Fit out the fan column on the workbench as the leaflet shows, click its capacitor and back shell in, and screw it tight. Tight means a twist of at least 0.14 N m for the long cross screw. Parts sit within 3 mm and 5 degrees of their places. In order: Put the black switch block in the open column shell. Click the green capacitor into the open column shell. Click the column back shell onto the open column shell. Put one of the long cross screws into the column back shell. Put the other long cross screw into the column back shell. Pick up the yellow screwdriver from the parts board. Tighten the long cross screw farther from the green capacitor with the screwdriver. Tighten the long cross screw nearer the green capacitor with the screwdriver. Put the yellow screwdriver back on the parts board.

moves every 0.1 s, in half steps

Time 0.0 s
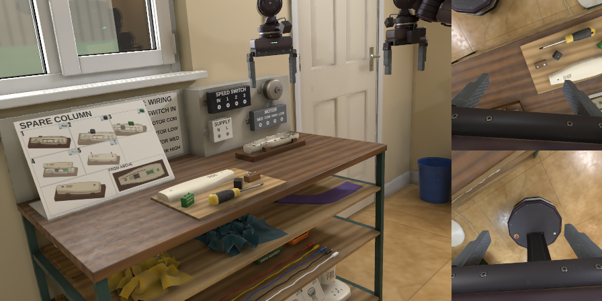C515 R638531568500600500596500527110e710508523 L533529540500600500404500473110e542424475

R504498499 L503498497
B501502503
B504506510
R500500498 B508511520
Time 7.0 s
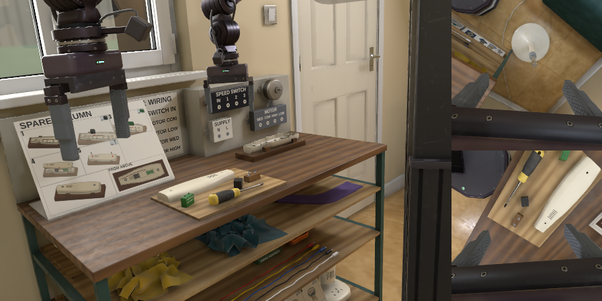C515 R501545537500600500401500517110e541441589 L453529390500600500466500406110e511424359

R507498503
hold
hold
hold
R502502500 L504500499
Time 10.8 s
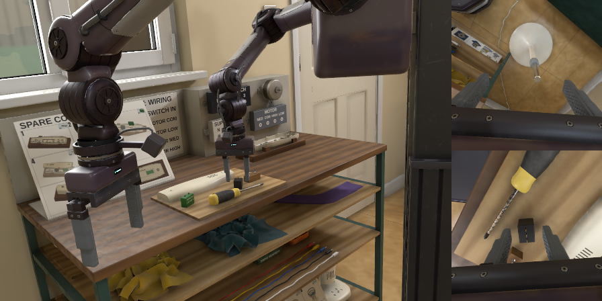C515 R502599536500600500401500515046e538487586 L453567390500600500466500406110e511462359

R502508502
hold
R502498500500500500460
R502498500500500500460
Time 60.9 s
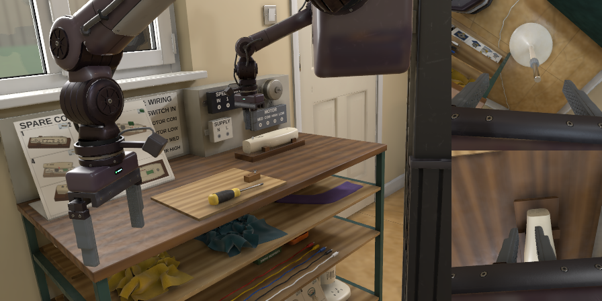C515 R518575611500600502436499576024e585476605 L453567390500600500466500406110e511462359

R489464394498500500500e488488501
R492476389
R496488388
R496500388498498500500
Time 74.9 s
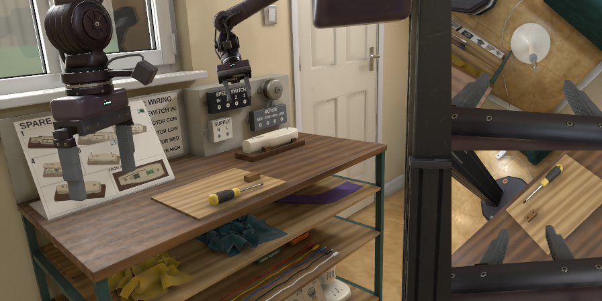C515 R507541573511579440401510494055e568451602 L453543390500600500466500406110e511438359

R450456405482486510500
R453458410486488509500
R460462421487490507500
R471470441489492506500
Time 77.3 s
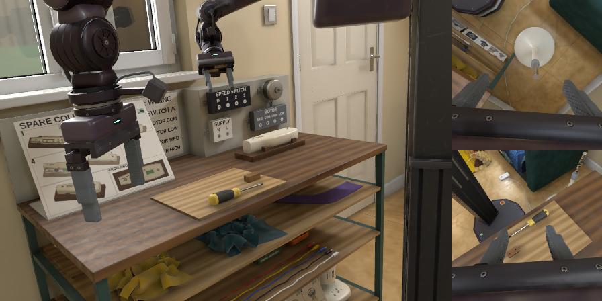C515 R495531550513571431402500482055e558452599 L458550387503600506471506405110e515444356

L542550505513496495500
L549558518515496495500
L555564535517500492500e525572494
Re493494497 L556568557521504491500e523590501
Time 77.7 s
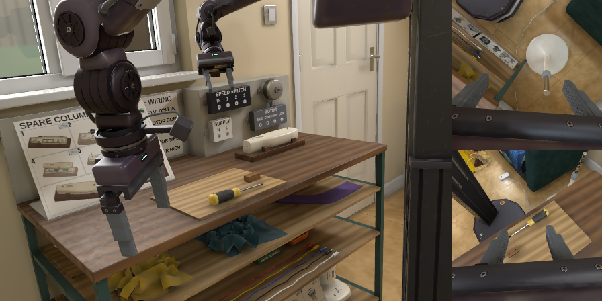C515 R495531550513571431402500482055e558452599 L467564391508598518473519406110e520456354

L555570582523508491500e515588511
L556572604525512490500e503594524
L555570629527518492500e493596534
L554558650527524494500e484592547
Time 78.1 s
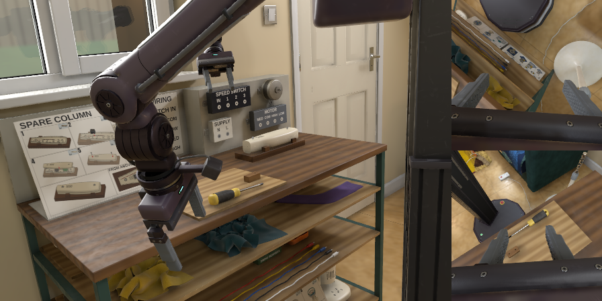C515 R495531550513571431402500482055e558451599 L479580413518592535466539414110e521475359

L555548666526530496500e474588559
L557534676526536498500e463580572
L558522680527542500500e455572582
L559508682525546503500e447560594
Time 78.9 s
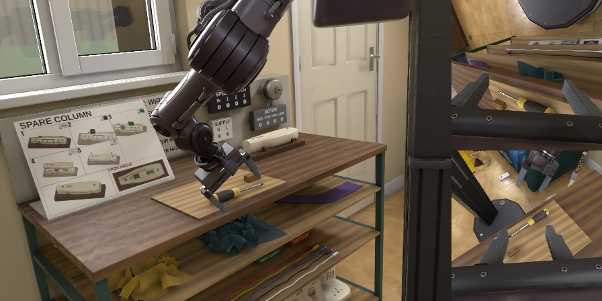C515 R495531551513571431402500482055e558451599 L505587489544579543422557474110e501500397

L549482600510560525500e443486615
L539484582508560527500e449474614
L526488564505558530500e456464608
L512492546501556533500e463456602
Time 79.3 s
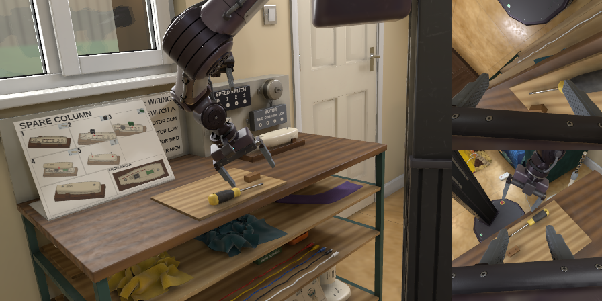C515 R495531551513571431402500482055e558451599 L513584508543586527410540517110e489495422

L499494533499552533500e470450597
L487496523499548533500e479448589
L477496517497546533500e487450581
L468494511495542532500e492450574
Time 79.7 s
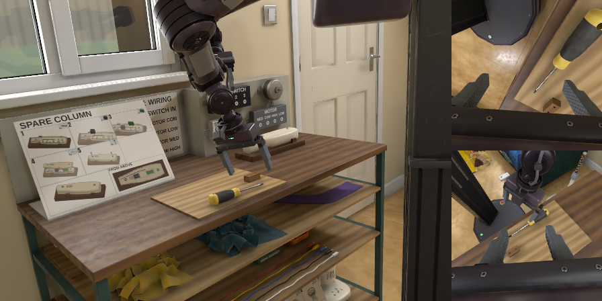C515 R495531551513571431402500482055e558451599 L510584515527596511416518552110e484484441

L463494508494536528500e498454564
L460492505495530526500e500456553
L464492502495526524500e504464544
L469492501496520519500e504470538
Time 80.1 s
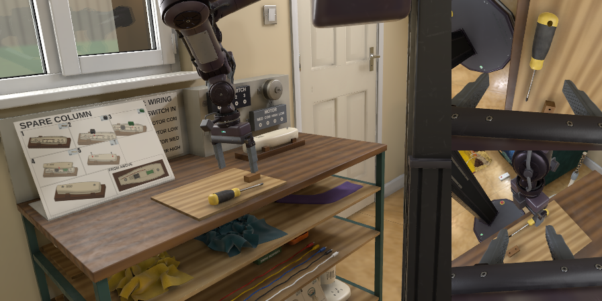C515 R495531551513571431402500482055e558451599 L501582517509600502429505571110e484474452

L474492502497514515500e505476530
L482492500498510511500
L489496498499506506500
hold
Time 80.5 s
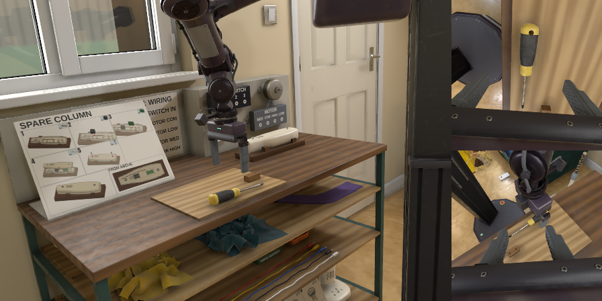C515 R495531551513571431402500482055e558451599 L497581517501600500435500576110e484471456

L502498498
hold
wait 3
L501498496
L503498495
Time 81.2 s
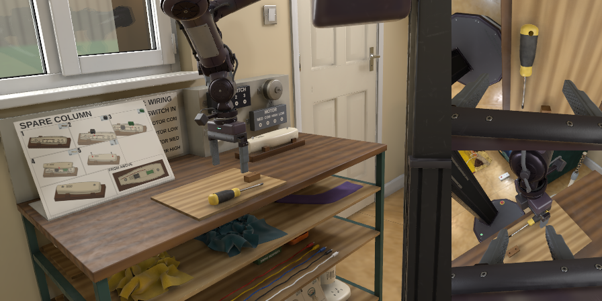C515 R495531551513571431402500482055e558451599 L497581517500600500435500576110e484471456

hold
hold
L502500498500500500460
L502512498500500500460
L501526496500500502460
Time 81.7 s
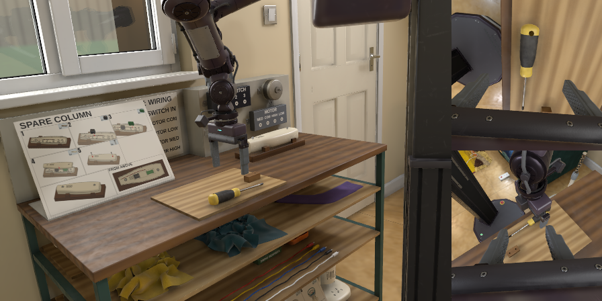C515 R495531551513571431402500482055e558451599 L497583517500600500435500576109e484471456

L501534496
L502534498500500500460
L502536498500500500468
L502538498
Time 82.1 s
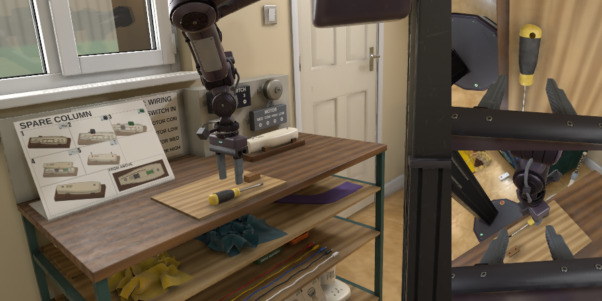C515 R495531551513571431402500482055e558451599 L497592517500600500435500576055e487476458

L502540498
L502540498e522536505
L501538496e522534505
L501532496e522530505
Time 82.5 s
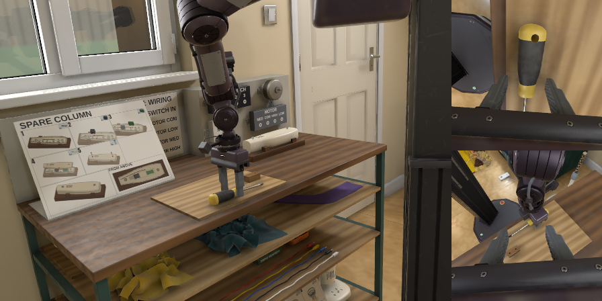C515 R495531551513571431402500482055e558451599 L497601517500600500435500576055e492483459

L500518498e515520503
Le507510503
hold
L501498496500500500460
L502498498500500500460
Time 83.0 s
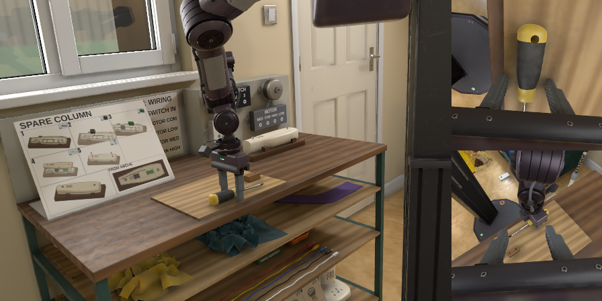C515 R495531551513571431402500482055e558451599 L497602517500600500435500576055e493486459

L502498498500500500460
hold
L502498498500500500460
L502498498500500500461
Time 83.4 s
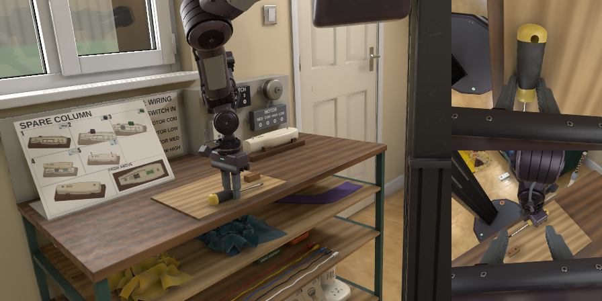C515 R495531551513571431402500482055e558451599 L497602517500600500435500576028e493486459

hold
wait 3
L502482498
L502464498
L500456498502506502500
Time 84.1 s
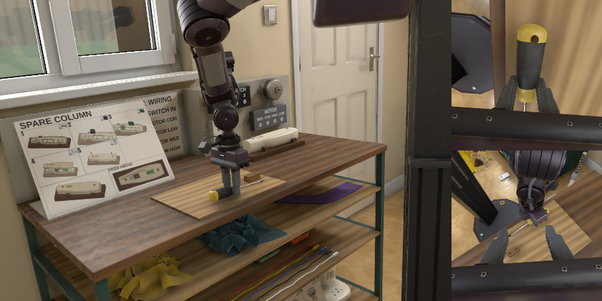C515 R495531551513571431402500482055e558451599 L497599517500600500435500576028e491484458

L502454502504514501500
L502446508511532504500
L503436516518550506500
L504436520521564510500
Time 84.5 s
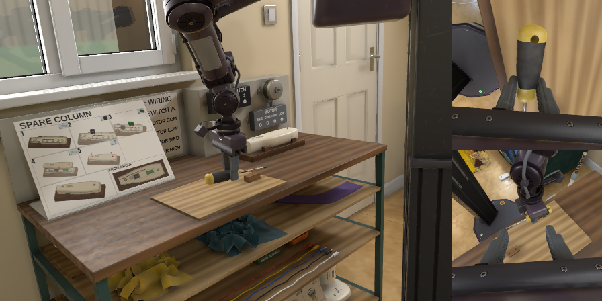C515 R495531551513571431402500482055e558451599 L497587519497600508456491589028e484475453

L505438521521572514500e473438488
L504442520522572518500e477438489
L502448520521572522500e481440488
L502452518522572526500
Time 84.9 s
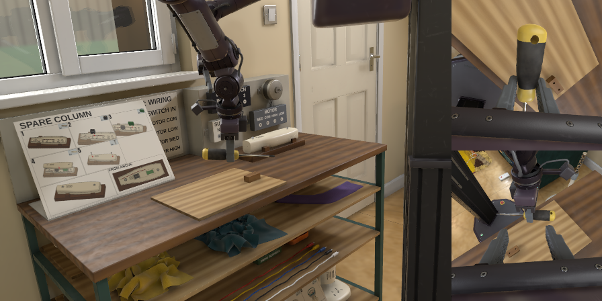C515 R495531551513571431402500482055e558451599 L498574524494596527512474596028e479461450

L504452518521572528500e488460482
L503452516519570533500e487478470
L502452516520568536500e489484468
L504450518519566539500e491488469
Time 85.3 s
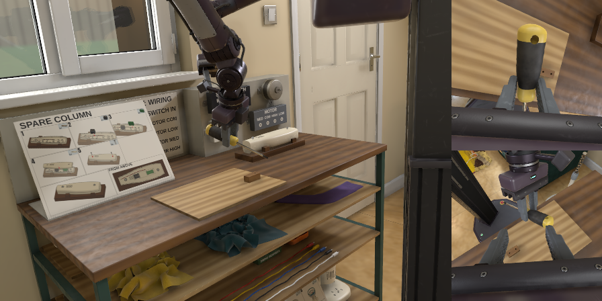C515 R495531551513571431402500482055e558451599 L498564529491588546566471569028e476454445

L504448520517564541500e490494465
L504448520517558541500e491492467
L503452516515552540500e494494471
L502466510511538532500e496496480
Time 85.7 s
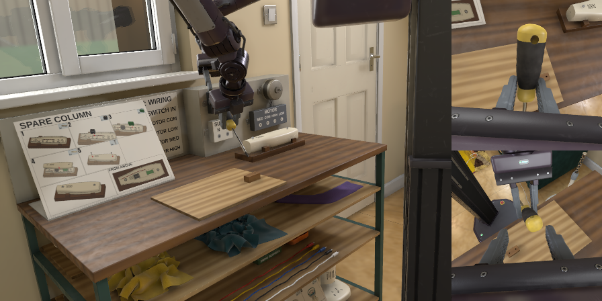C515 R495531551512571431402500482055e558451599 L499553533488579561595491530028e474452438

L501482506509524523500e497502488
L500492502505512511500e498506490
L502496498
hold
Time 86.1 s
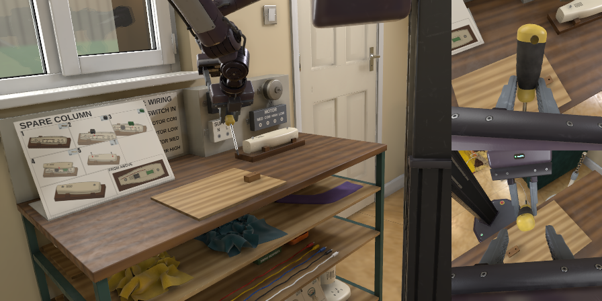C515 R495531551512571431402500482055e558451599 L499550534487575565598501518028e474453436

L501500496500500500500
R503500495
R507510484
R510520471 L502498498
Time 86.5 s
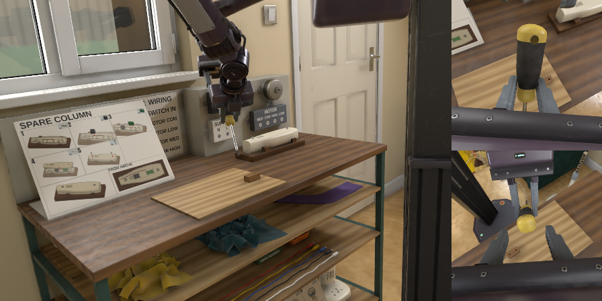C515 R496533549513571431402500482055e558452599 L499550534487575565598501518028e474453436

R512530461
R511534457
R509534459
R509532465500498502500
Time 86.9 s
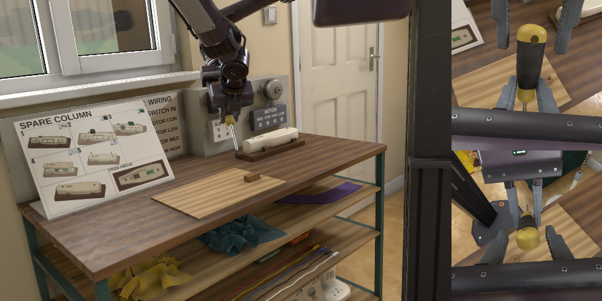C515 R498540540513571431402500482055e558456599 L499550534487575565598501518028e474453436

R508528470
R507522474500500500500
R504512483
hold
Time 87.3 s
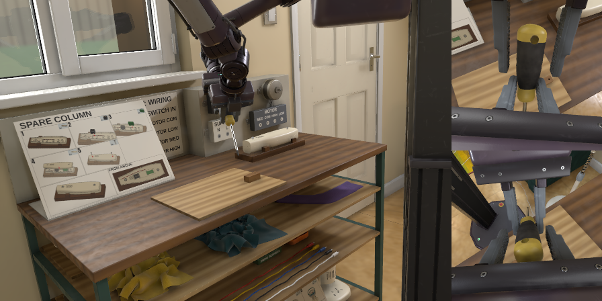C515 R499545536513571431402500481055e557459598 L499550534487575565598501518028e474453436

hold
R502498498500500500460
R502498498500500500460
R502498498500500500460
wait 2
R502498498500500500460
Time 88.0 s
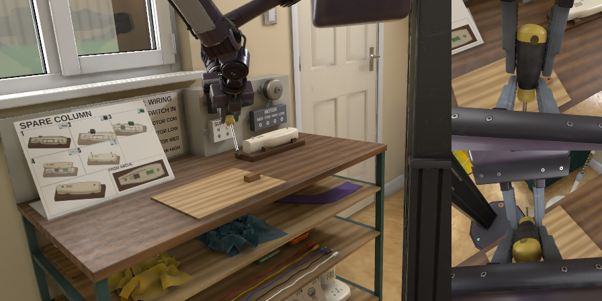C515 R499544536513571430402500481033e557459598 L499550534488575565598500518028e474453436

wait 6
L499498496500500500527
hold
hold
hold
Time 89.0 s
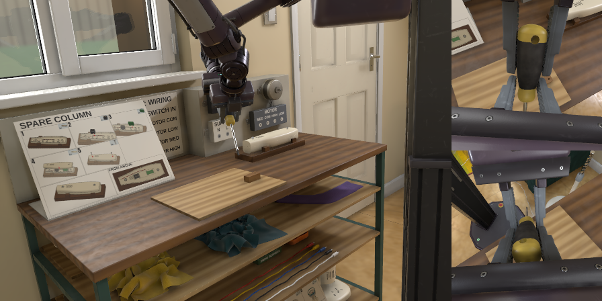C515 R499545536513571430402500482033e557459598 L499550534488575565598501518038e474452436

hold
hold
hold
hold
L505492493
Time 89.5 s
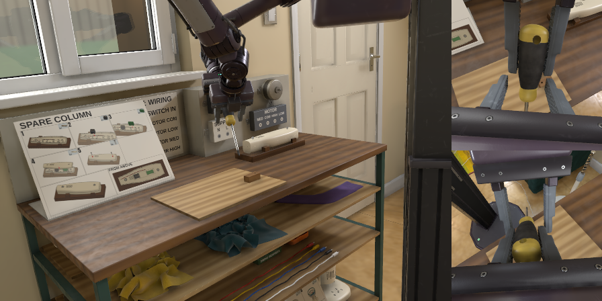C515 R499545536513571431402500481033e557459598 L499550534488575565598500518055e474452435

L506482482
L506468470
L509454459
R497500505501496506500 L509452457
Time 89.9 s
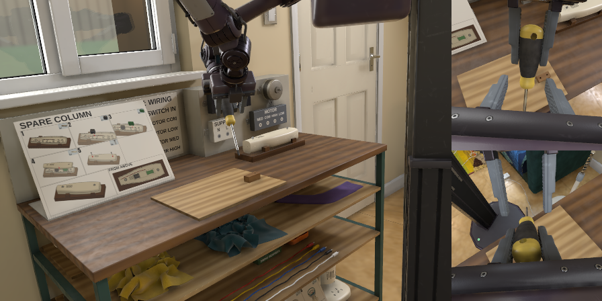C515 R499545536513571431402500481033e557459598 L500542527488575565598500518055e473448429

R490502519505488513500 L507462466
R479502544509478521500 L506476480
R471502572511468530500
R472498594513458538500 L502498498
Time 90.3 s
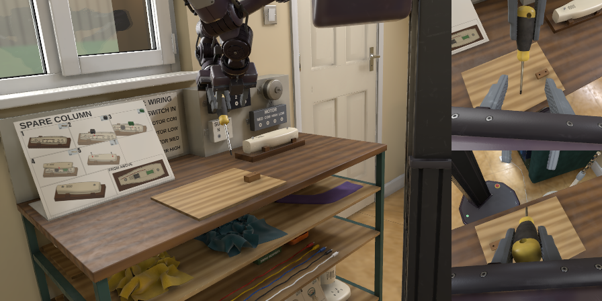C515 R493545549512577438410483461033e554456597 L501538523488575565598500518055e473444424

R479492609518446545500
R491484615521434549500e489446494
R503478614523426550500e502444500
R514472612527422547500e517454504
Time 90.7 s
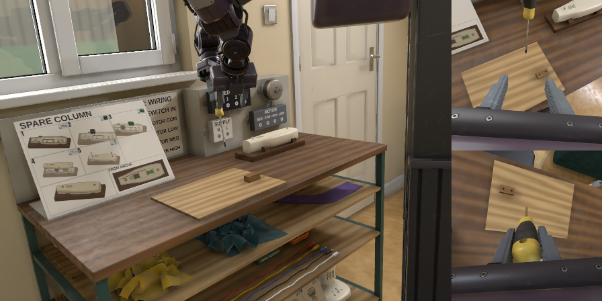C515 R491542575508590457452466419033e553445597 L501538524488575565598500518055e473444424

R528468607528418541500e531464512
R537468604526418535500e542474513
R546466605524420527500e548476514
R557466598525424521500e552480513
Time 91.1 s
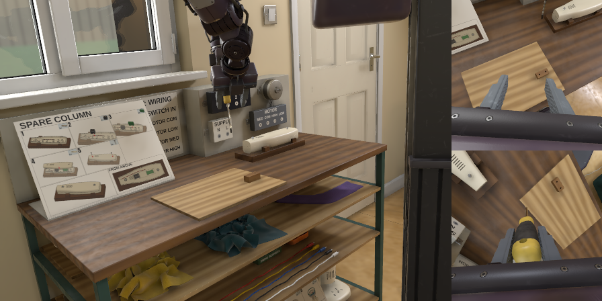C515 R500535599504598479517479404033e564438601 L501538524488575565598500518055e473444424

R564466594524430517500e563492515
R570476587521440512500
R577490581518448508500
R568512565515458505500e553522507
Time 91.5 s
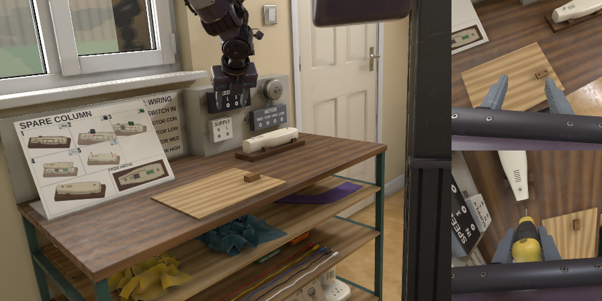C515 R515532619500600496558496418033e582437604 L501538524488575565598500518055e473444424

R548540541513468501500e534530505
R527552521508478500500e507526503
R509544504504490501500e494518501
R502528498e488512501
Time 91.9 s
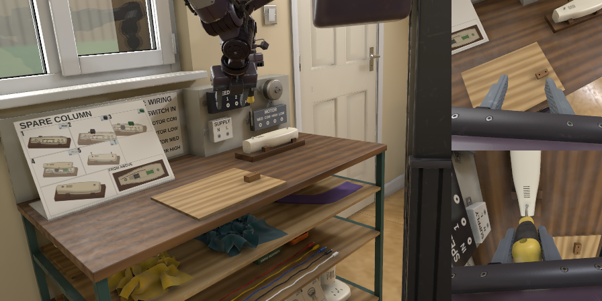C515 R520542623500600501568500427033e586443604 L501538524488575565598500518055e473444424

R501510496
hold
hold
hold
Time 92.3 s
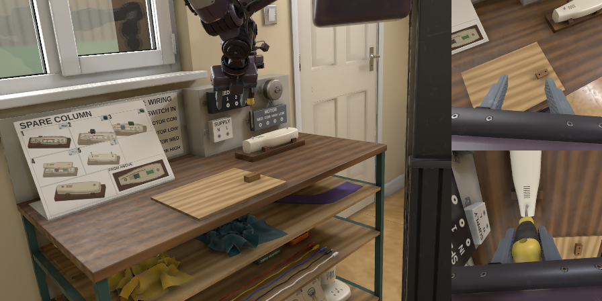C515 R520543623500600501568501427033e586444605 L501538523488575565598500518055e473444424

R501498496500498500500
R499500496500500500500
R499508496500504500500
R499516494500508498500
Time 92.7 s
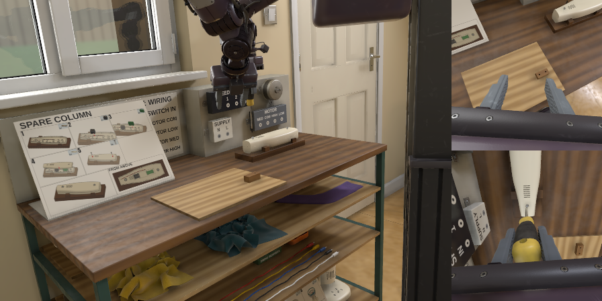C515 R520544623500600501568501426033e586444605 L501538524488575565598500518055e473444424

R501520494500510498500
R502520498500508500500e488514501
R502516498500506502500
R503512497500510502500
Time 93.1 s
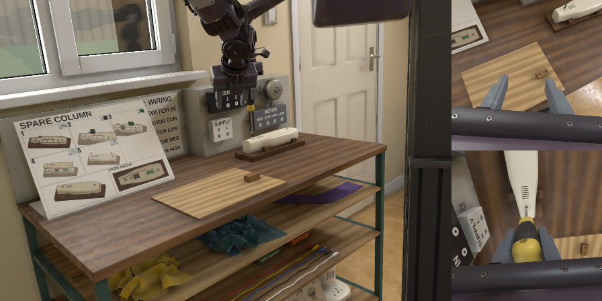C515 R520549623500600500562500421033e584446605 L501538524488575565598500518055e473444424

R501506496500548500500
R501506496500590500500
R502506498500608500500
R502506498500610500500
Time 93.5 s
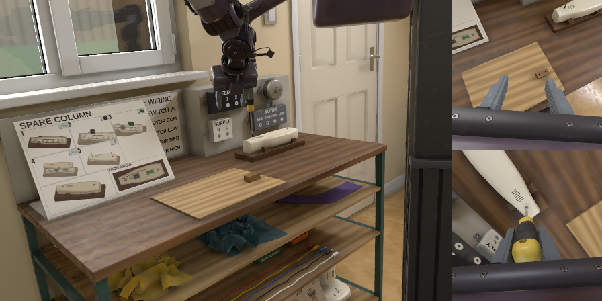C515 R520549623501600500500500400032e584448605 L501538523488575565598500518055e473444424

R502506498500612500500
R503506497500612502500
R503506497500612502500e500504500
R502506498500612502500
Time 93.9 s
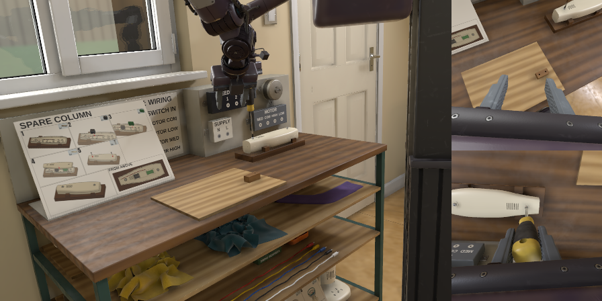C515 R520549623500600500424500434032e584449605 L501538523488575565598500518055e473444424

R502506498500612500500
R502506498500612500500e496504499
R502506498500614500500
R502504498500612502500
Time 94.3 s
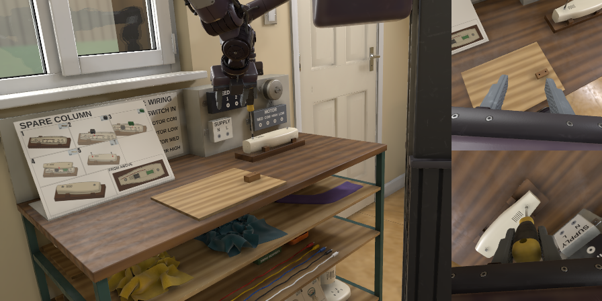C515 R519549623501600500401501515032e584450605 L501538523488575565598500518055e473444424

R502506498500612502500
R502506498498612502500e498504500
R502506498498612502500
R502506498500612502500
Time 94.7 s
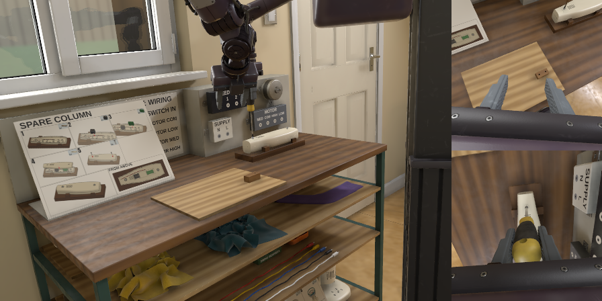C515 R520549623500600500446500584032e585451605 L501538523488575565598500518055e473444424

R502506498500612502500
R502506498498614502500
R502506498498612502500
R502506498500612502500e496502501
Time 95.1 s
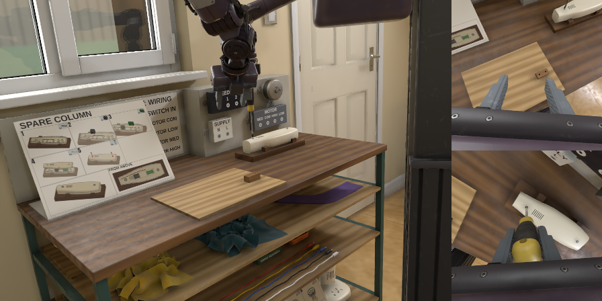C515 R520549623500600500529500596032e586453605 L501538523488575565598500518055e473444424

R502506498500612502500
R502504498500612502500
R502506498500612502500
R502504498500604502500
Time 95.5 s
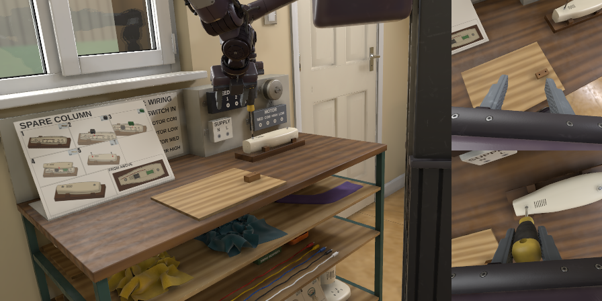C515 R520549623501600500591499541032e586454605 L501538523488575565598500518055e473444424

R502500498500564502500
R502494498500522502500
R502492498
R502490498500492502500
